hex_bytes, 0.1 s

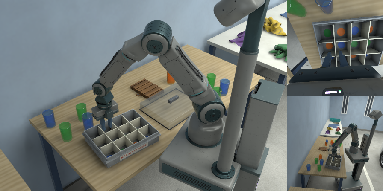R -179 946 1053, 0 100 0, 81 0 59, 24. Base. Camera 1076, -1 59 81, 100 1 0

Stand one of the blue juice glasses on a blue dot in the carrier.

9187E17E47F48027CBC85800800800
